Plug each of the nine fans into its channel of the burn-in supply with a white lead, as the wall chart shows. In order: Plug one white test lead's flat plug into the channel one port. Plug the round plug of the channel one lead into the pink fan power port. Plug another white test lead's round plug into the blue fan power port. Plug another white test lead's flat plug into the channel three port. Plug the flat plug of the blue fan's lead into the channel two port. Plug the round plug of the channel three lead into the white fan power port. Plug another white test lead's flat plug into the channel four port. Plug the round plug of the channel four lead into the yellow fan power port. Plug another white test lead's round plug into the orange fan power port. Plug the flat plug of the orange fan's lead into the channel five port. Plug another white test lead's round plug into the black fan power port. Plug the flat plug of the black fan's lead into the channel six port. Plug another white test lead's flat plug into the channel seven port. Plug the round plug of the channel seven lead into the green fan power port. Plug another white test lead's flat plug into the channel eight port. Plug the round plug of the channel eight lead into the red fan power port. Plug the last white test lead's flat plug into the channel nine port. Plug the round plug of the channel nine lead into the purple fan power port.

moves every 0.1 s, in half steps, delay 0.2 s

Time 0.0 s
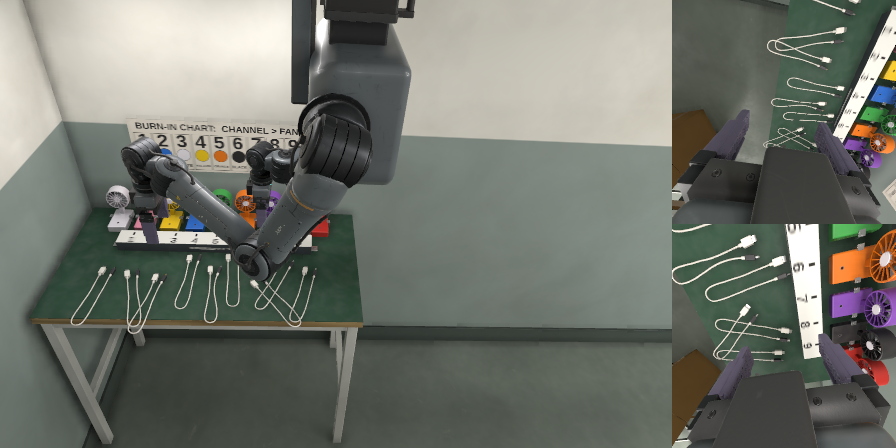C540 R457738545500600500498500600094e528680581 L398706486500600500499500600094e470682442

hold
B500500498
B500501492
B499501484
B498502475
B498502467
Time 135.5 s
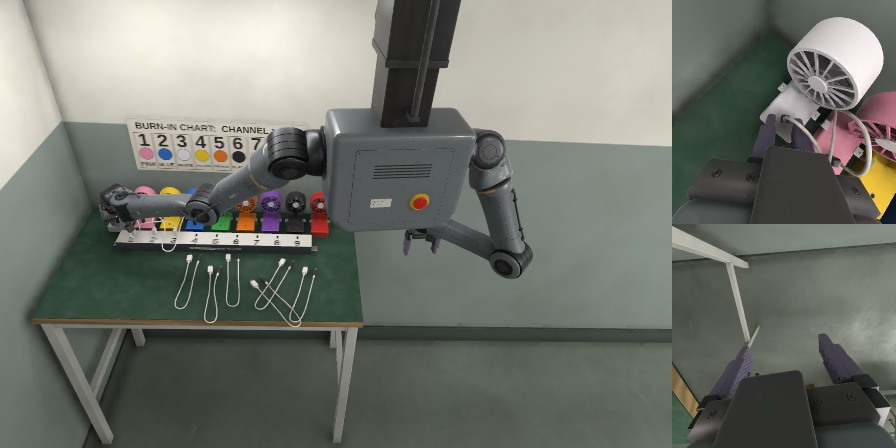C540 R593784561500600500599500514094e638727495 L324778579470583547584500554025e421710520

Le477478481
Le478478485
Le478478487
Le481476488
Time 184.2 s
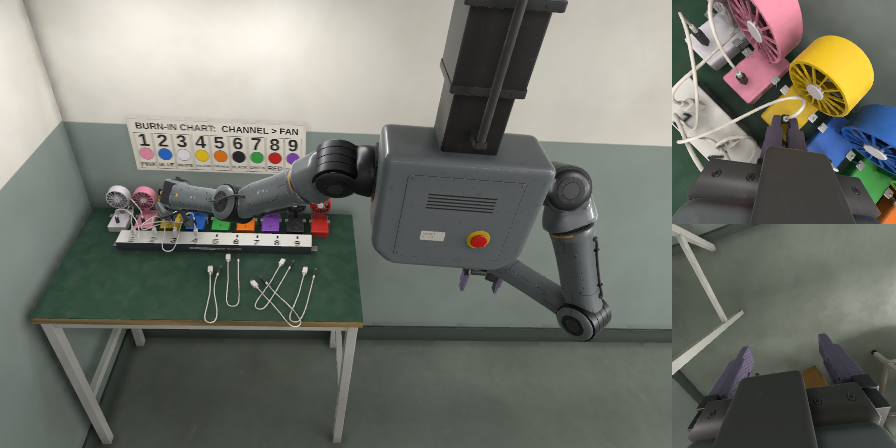C540 R631776509500600500600500494094e662718436 L369774580468585542580501560011e445693500

L499508503
L500508500
L500508500
L500508500
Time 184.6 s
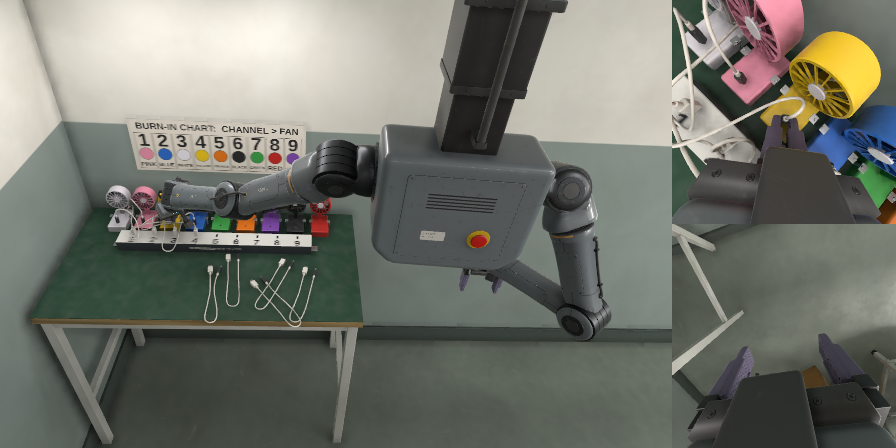C540 R631776509500600500600500494094e662718436 L369776581468585542580501560011e445692503

L500512500
hold
hold
L502508499
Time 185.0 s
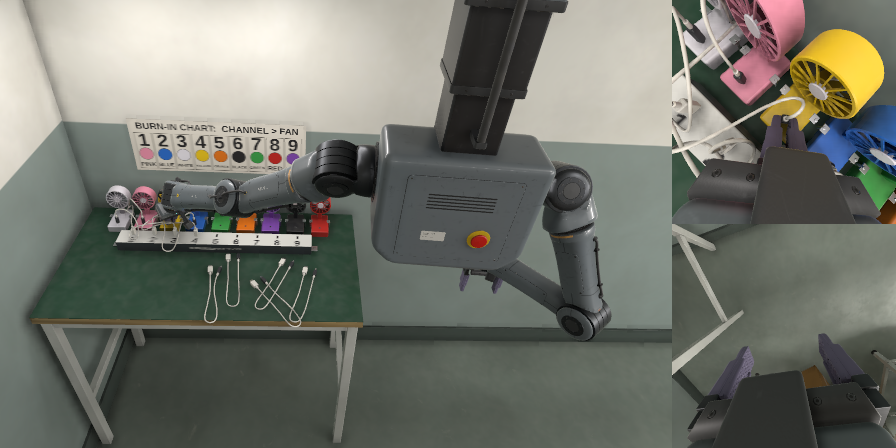C540 R631776509500600500600500494094e662718436 L369777581468585542580501560011e445691504

L502506499
L501502497
L503500496
L502502499
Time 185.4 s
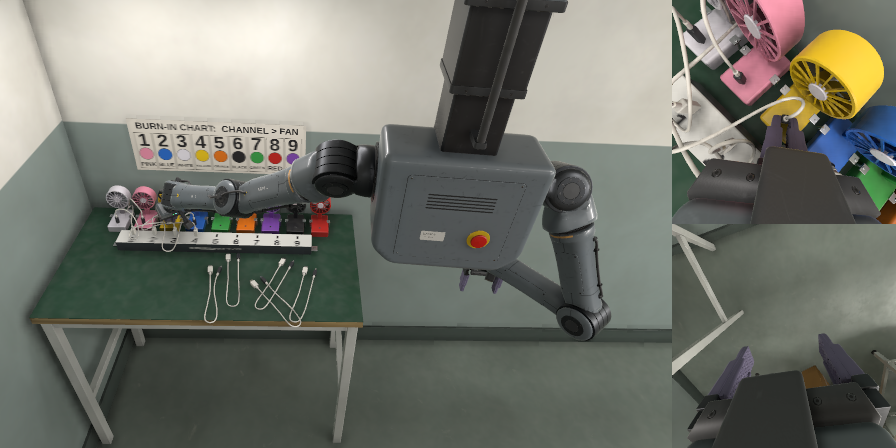C540 R631776509500600500600500494094e662718436 L369777581468585542580501560011e445692503

L502506499
L502508499
L502510499
hold
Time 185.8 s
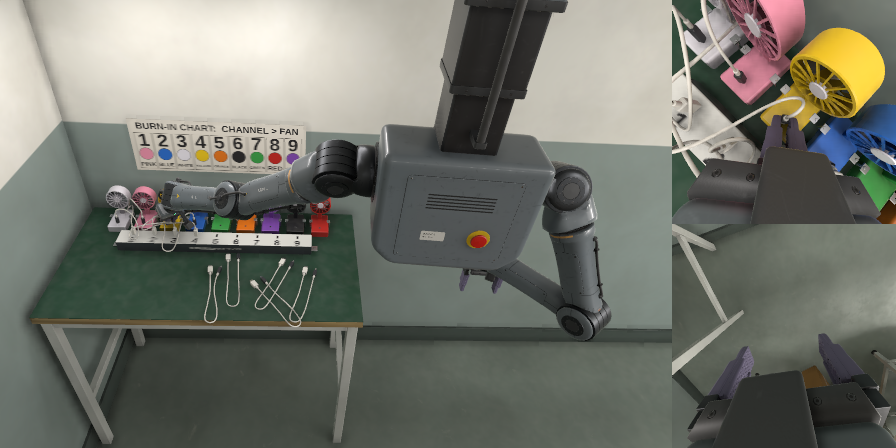C540 R631776509500600500600500494094e662718436 L369777580468585542580501560011e445692503

hold
L501508497
L501512497
L501514497
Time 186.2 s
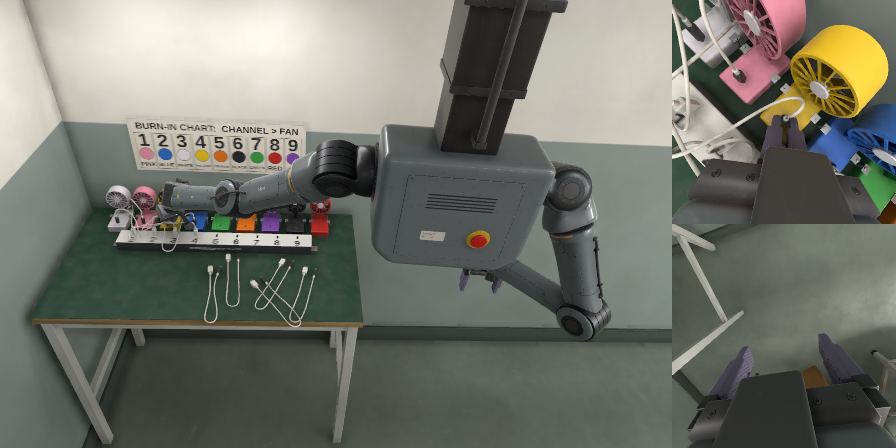C540 R631776509500600500600500494094e662718436 L369777580468585542580501560011e445692503

L501516497
L502514499
L502516499
hold
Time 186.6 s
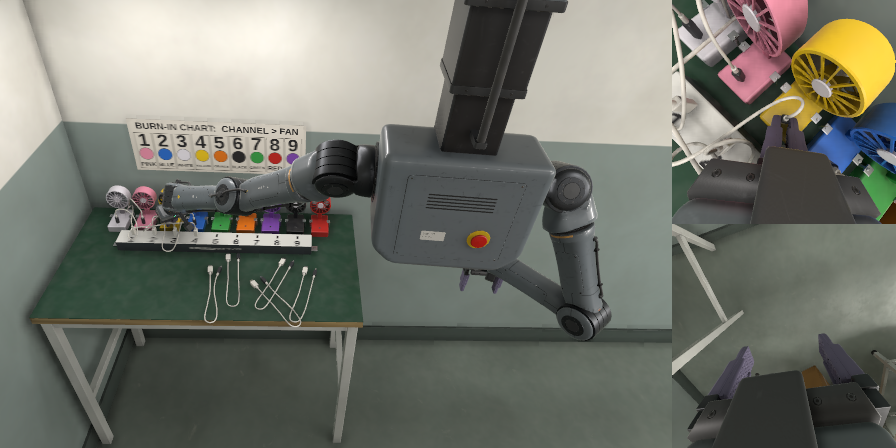C540 R631776509500600500600500494094e662718436 L369779580468585542580501560011e446691505

hold
L503512496
L503508496
L503504496
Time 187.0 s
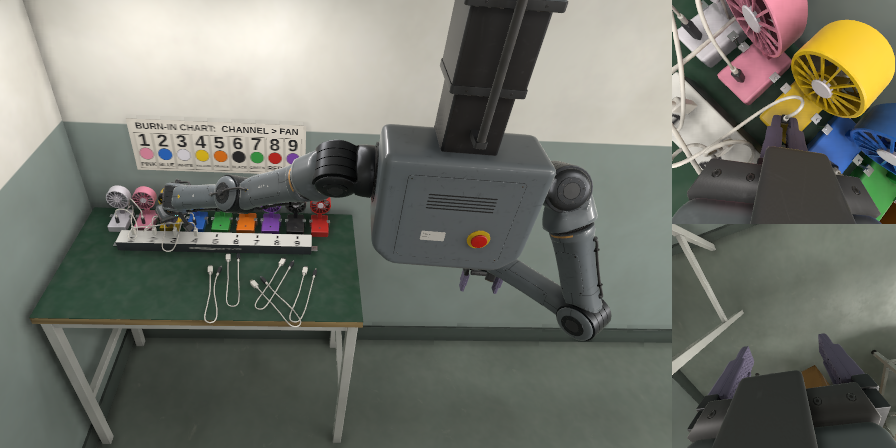C540 R631776509500600500600500494094e662718436 L369779581468585543580500559011e445690506

L501502497
L501500497
hold
hold
L501500497499500498515
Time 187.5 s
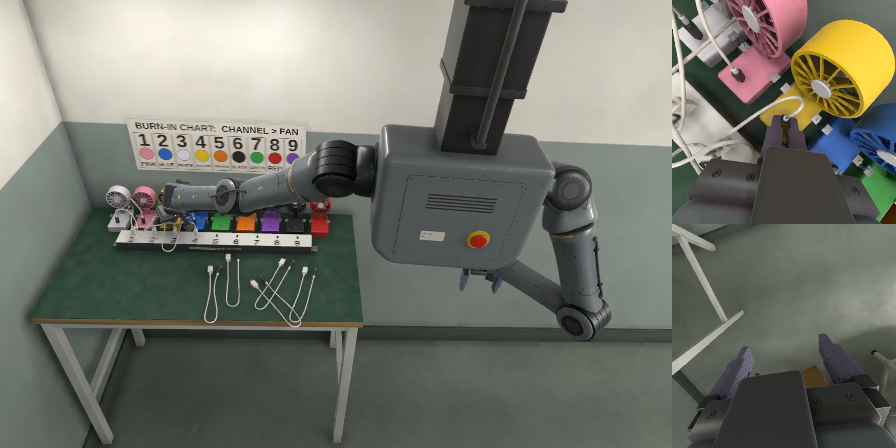C540 R631776510500600500600500494094e662718436 L369779581468585542580501560011e445691505

L501500497499500498509
hold
L501500497498500501500
hold
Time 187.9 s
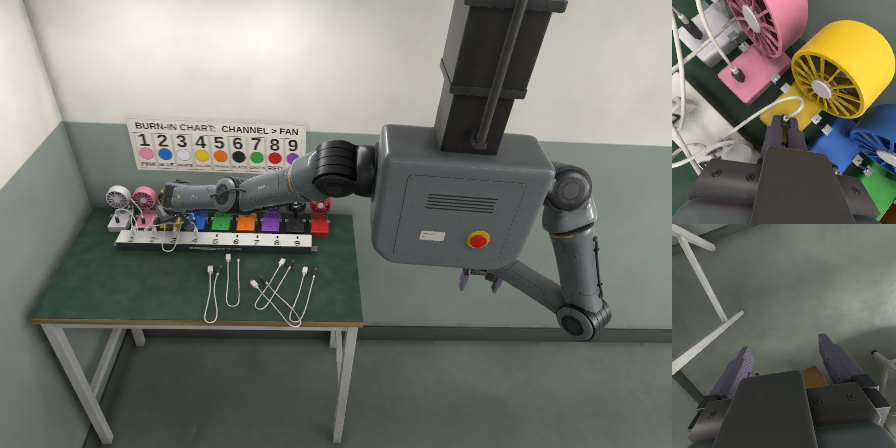C540 R631776510500600500600500494094e662718436 L369779581468585542580501560011e445691505

hold
L501500502
hold
hold
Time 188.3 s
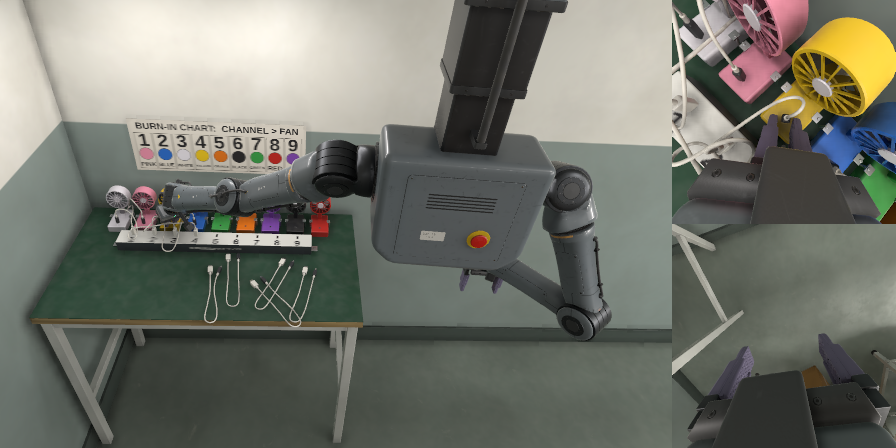C540 R631776509500600500600500494094e662718436 L369779580468585542580501560020e446691505

L500500500500500500480
L500500500
hold
hold
hold
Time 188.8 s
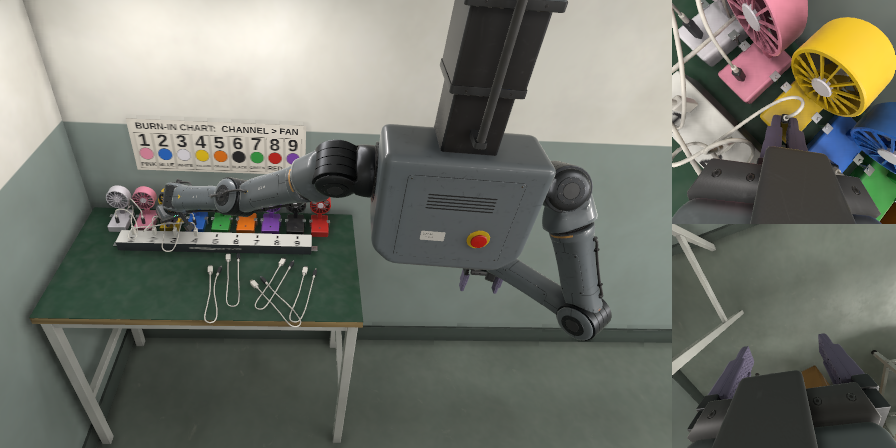C540 R631776509500600500600500494094e662718436 L369779580468585542580501560011e446691505

hold
L500504500
L500506500
L500510500
L502514499
L502516499
L502518499
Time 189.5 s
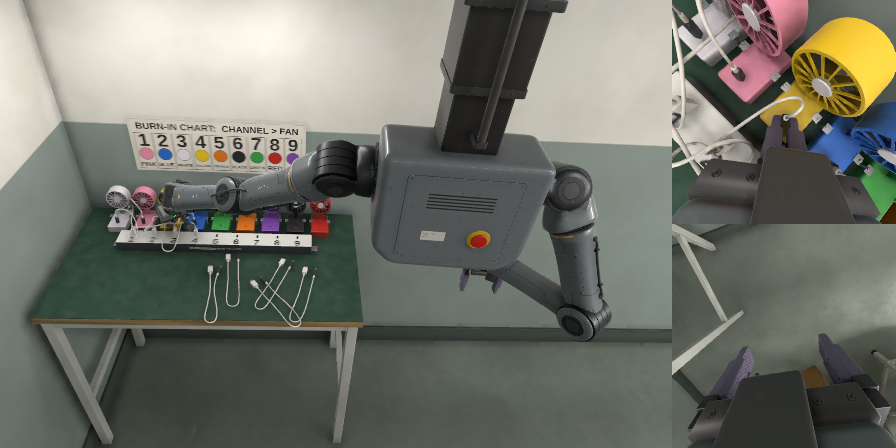C540 R631776509500600500600500494094e662718436 L369779580468585542580501560011e446690506

hold
L503518496
hold
hold
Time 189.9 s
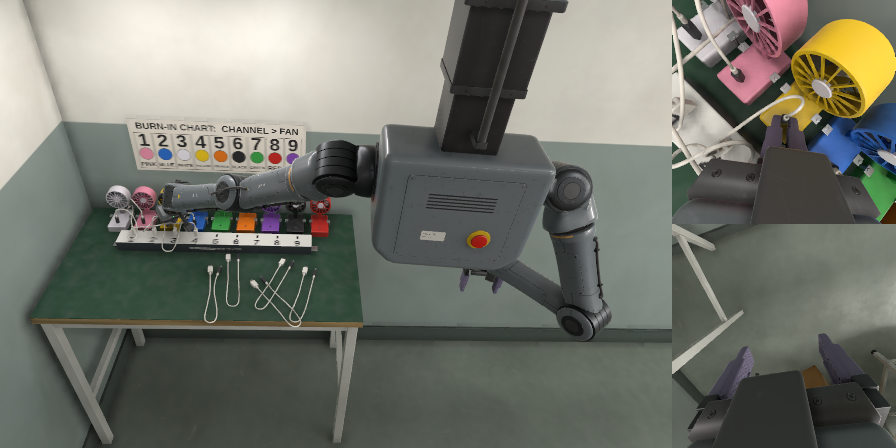C540 R631776509500600500600500494094e662718436 L369779581468584543581500559011e445689507

L506518493
hold
L506518490
L508520489
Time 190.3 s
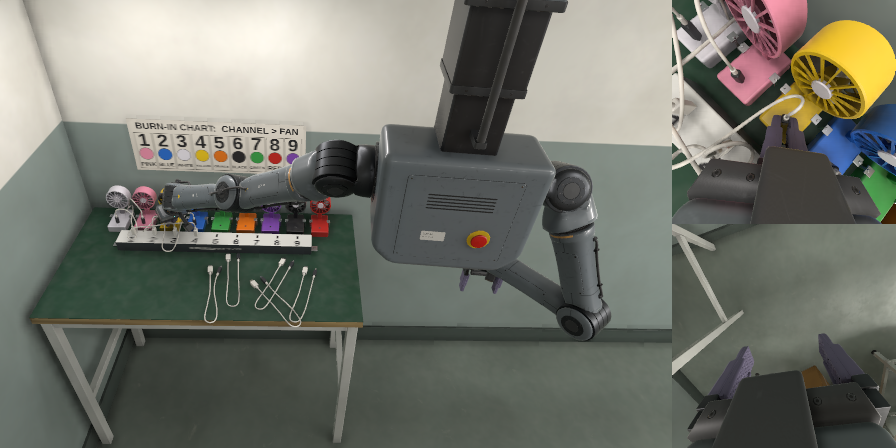C540 R631776509500600500600500494094e662718436 L369779581468584543581501559011e445690506

hold
hold
L506514490
L506510493
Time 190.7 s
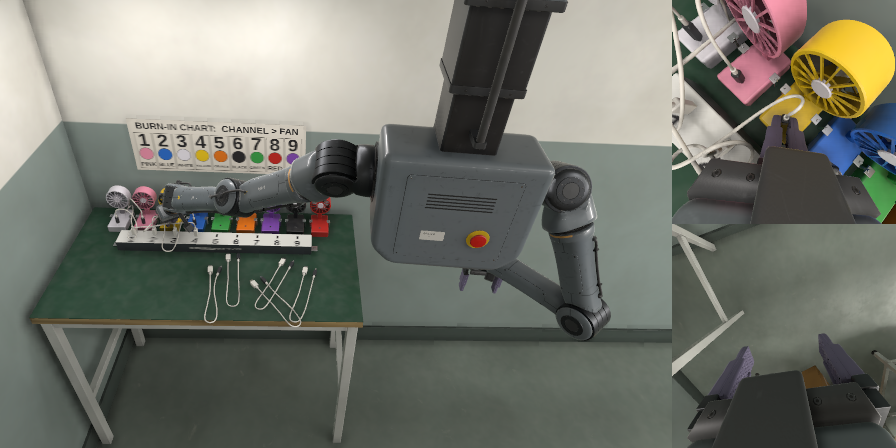C540 R630776510500600500600500494094e662718436 L369779581467584544580501559011e446692504

L504504494
L503500496496500497515
L503500496497500499507
hold
hold
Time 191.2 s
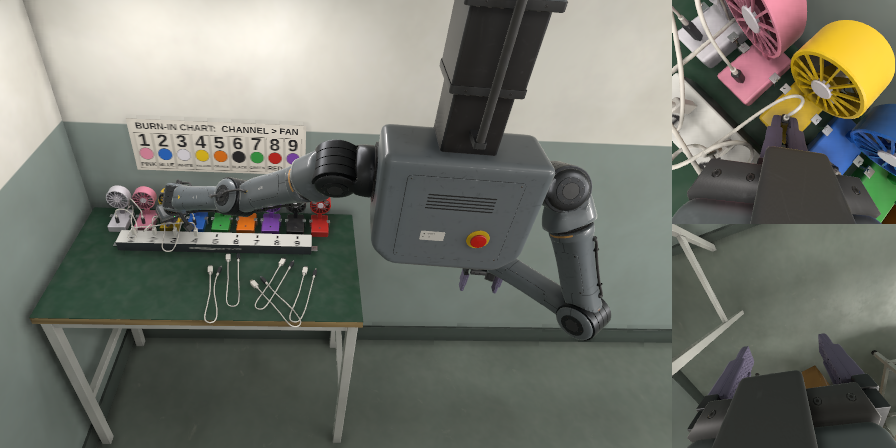C540 R631776510500600500600500494094e662718436 L369779581467584543580501560011e446691505

L501500497499500498500
hold
L500498500
L500496500
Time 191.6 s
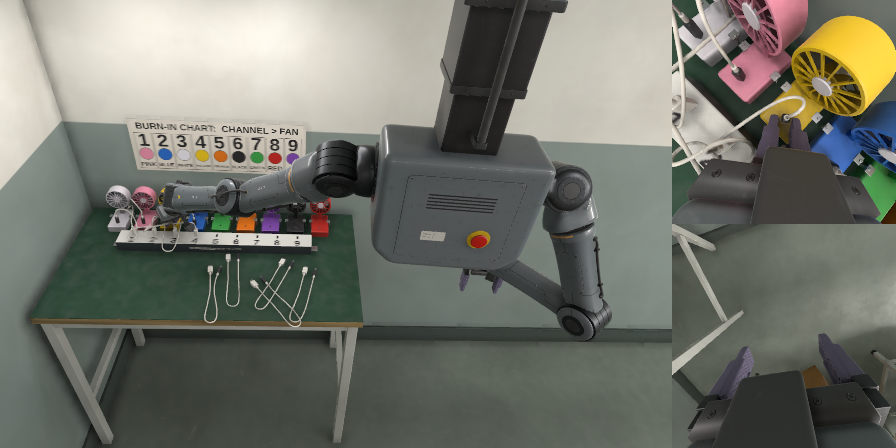C540 R631776509500600500600500494094e662718436 L369779580468585542580501560018e446691505

L500494500
L500492500
L499494498
hold
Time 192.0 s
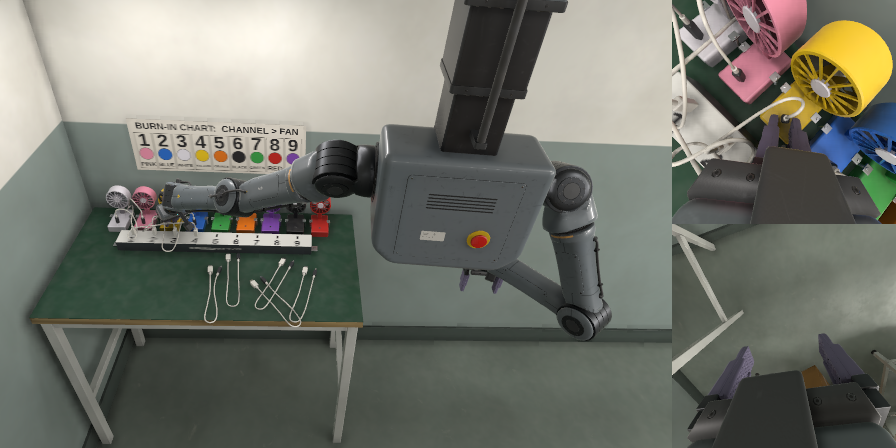C540 R631776509500600500600500494094e662718436 L369778580468585542580501560018e445691504

hold
hold
L500498500500500500482
hold
L500500500
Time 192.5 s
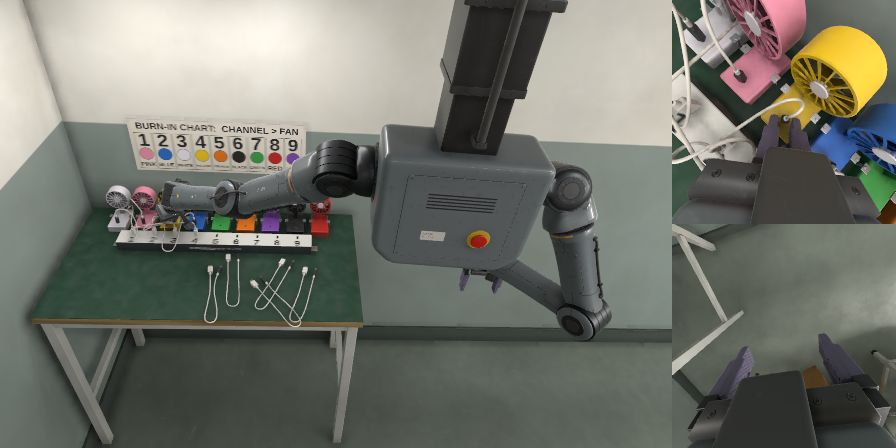C540 R631776509500600500600500494094e662718436 L369777580468585542580501560018e445692503

hold
hold
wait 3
L501504502
L501506502
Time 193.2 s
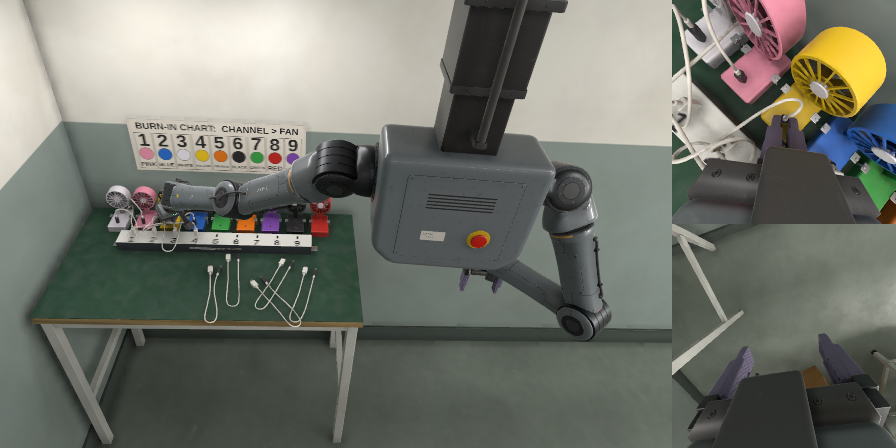C540 R631776509500600500600500494094e662718436 L369777580468585542580501560011e445692503

L500510500
L500512500
L502514499
L502516499
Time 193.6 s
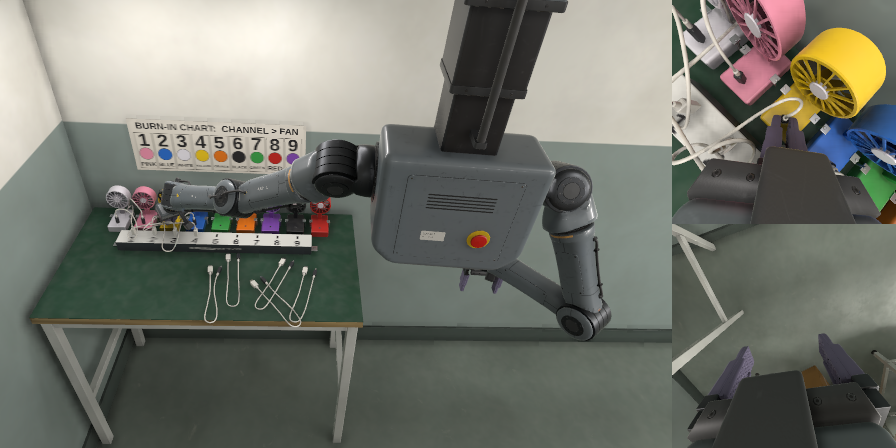C540 R631776509500600500600500494094e662718436 L369777581468585542580501559011e445691503

L503516496
hold
hold
L505512496
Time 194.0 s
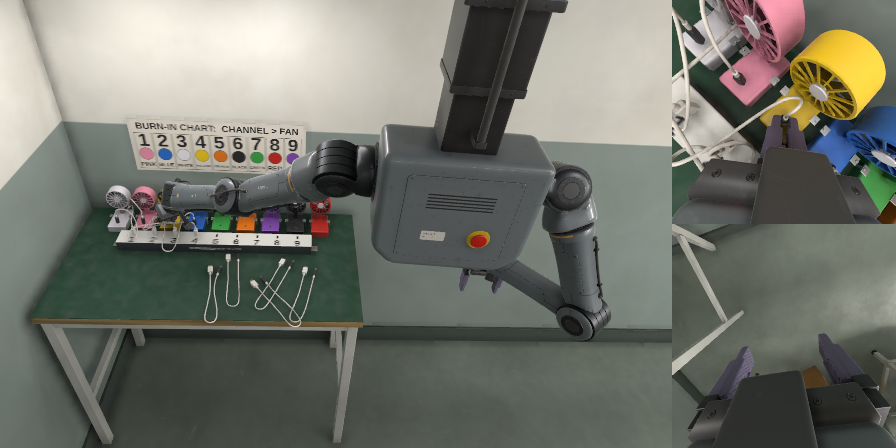C540 R631776510500600500600500494094e662718436 L369777581468584543580501559011e445691504

L505508496
L505504496
L505502496
L503498496
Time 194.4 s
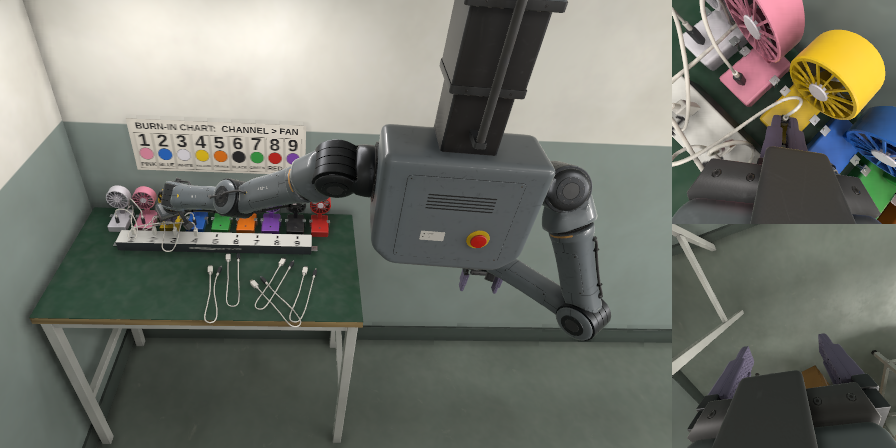C540 R631776510500600500600500494094e662718436 L369777581467584543580501559011e445692503

L503494496
hold
hold
hold
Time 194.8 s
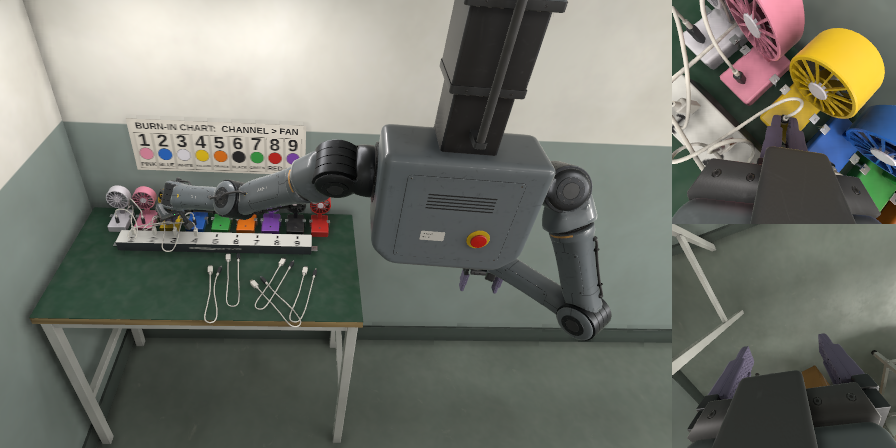C540 R631776510500600500600500494094e662718436 L369777581467585542580501560011e445692503

L499494498500500500515
L499494498500500500509
hold
hold
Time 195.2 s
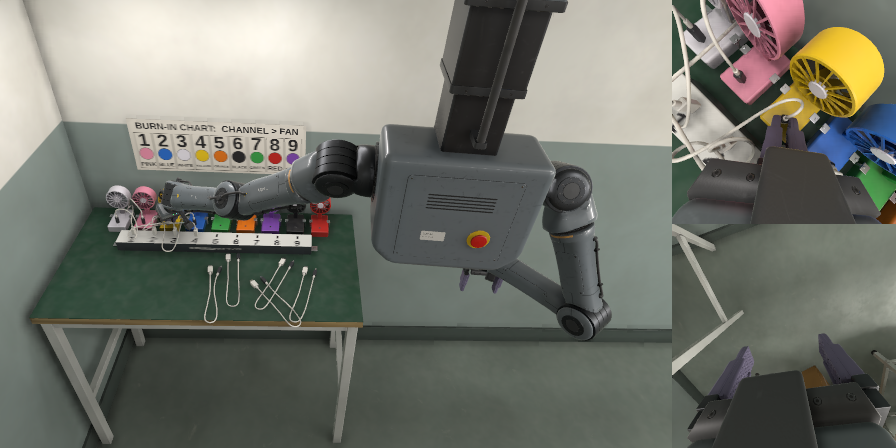C540 R631776509500600500600500494094e662718436 L369777580467585542580501560011e445692502

hold
hold
hold
hold
hold
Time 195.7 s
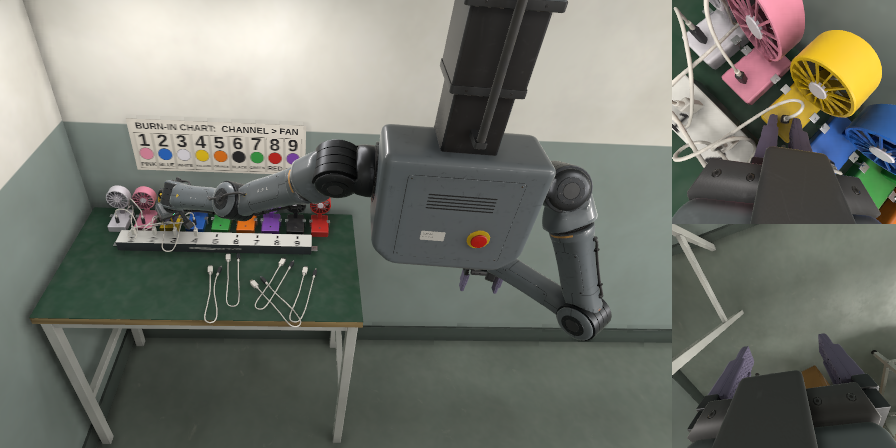C540 R631776509500600500600500494094e662718436 L369776580468585542580501560020e445692502

L507470492e487508458
L516440482
L516424477
L514414482
L509432491
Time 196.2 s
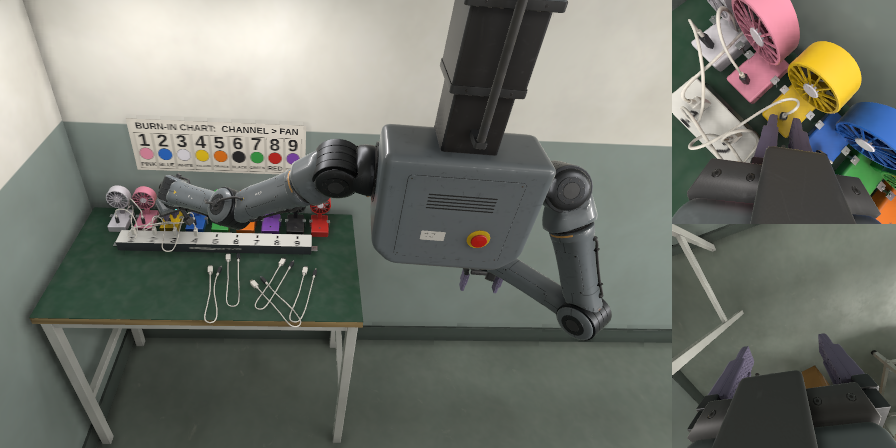C540 R631776510500600500600500494094e662718436 L370771579467585542580501560020e443694493

L503472496
L502496499
hold
hold
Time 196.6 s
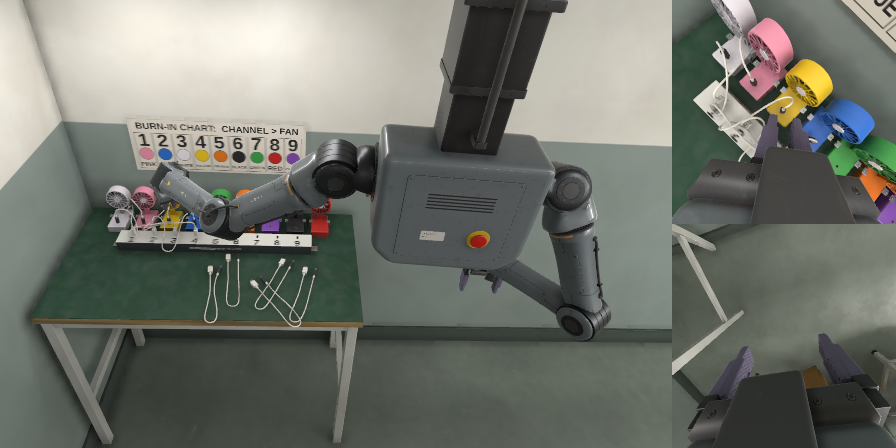C540 R631776509500600500600500494094e662718436 L373756576467585542580501560020e440694485

L500500500
L504500500 B500502500
L511502499 B500505500
L513500500 B499507500
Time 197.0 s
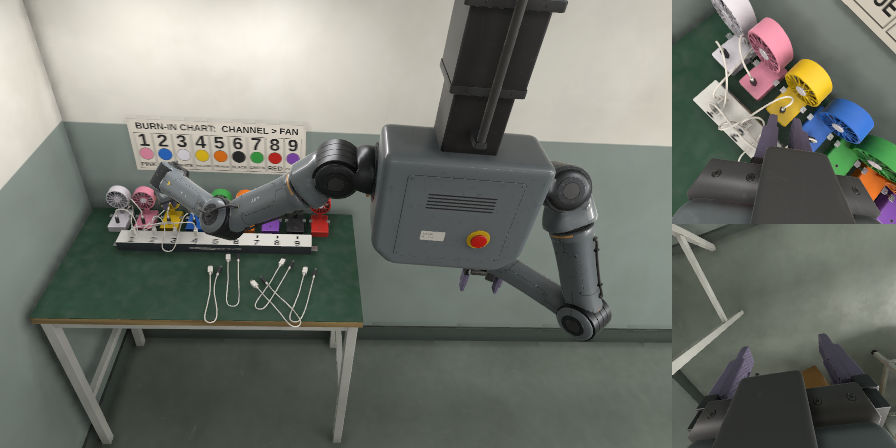C540 R631776509500600500600500494094e662718436 L373756576468585542580501560020e440694485

L516498501 B499508500
L521502501 B499510500
L525502501 B499512500
L525498501 B499513500
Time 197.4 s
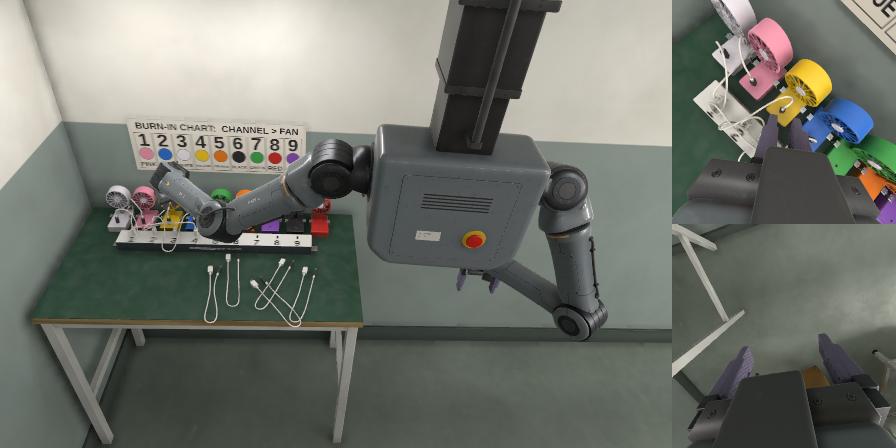C540 R628776509500600500600500494094e660718436 L373756576467585542580501560020e438695483

L525498501 B499513500
L529502501 B499514501
L531502501 B499515501
L529500502 B499516500
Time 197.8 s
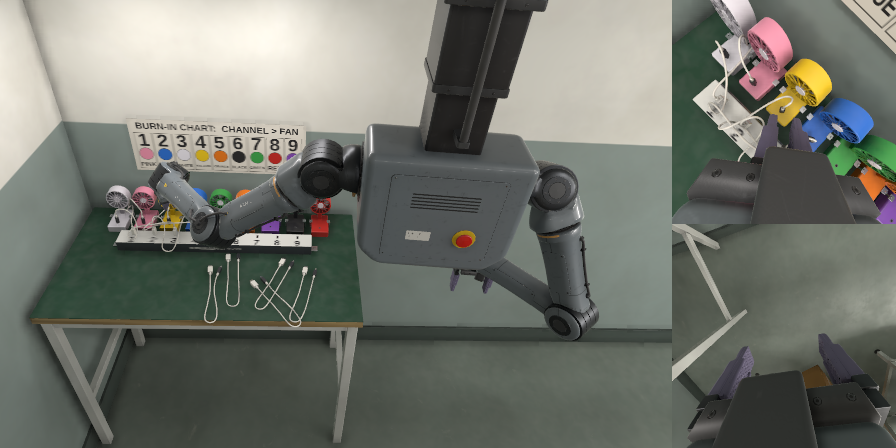C540 R622776509500600500600500494094e654718436 L373756576467585542580501560020e434698480

L529500502 B498516500
L529500502 B498515500
L530500499 B499514500
L529500502 B499513500
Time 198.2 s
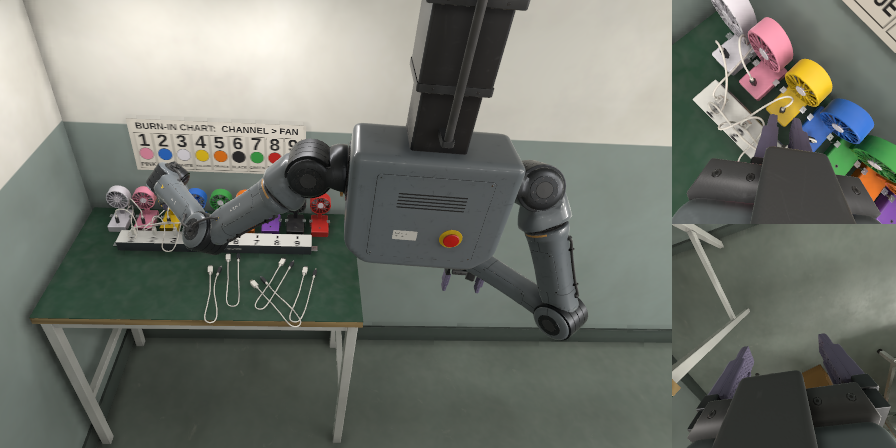C540 R615776509500600500600500495094e647718436 L373756576467585542580501560020e430701478

L524500504 B499511500
L521502501 B499510500
L518502500 B499509500
L513500500 B500507500
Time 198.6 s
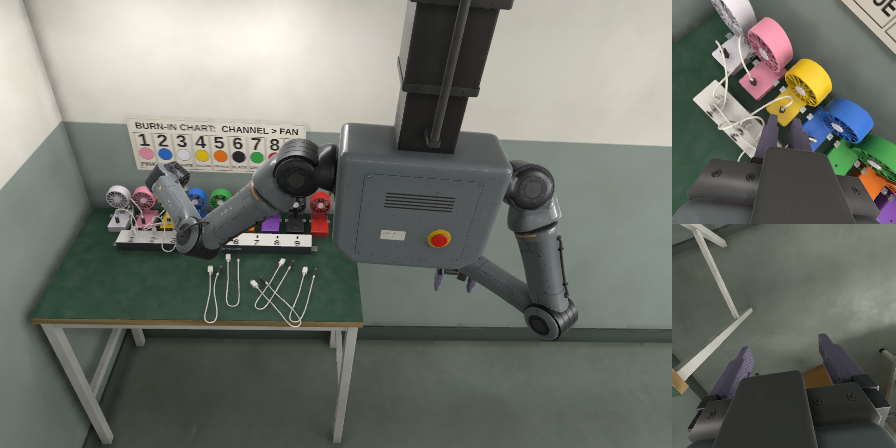C540 R609776509500600500600500495094e641718436 L373756576467585542580501560020e426703476

L509498500 B500505500
L507500501
hold
hold
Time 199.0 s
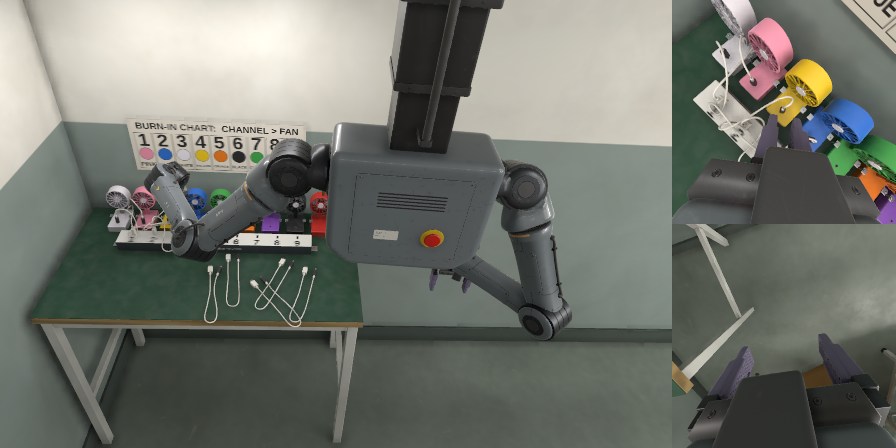C540 R606776509500600500600500495094e638718436 L373756576467585542580501560020e423704475

hold
hold
L500500500
hold
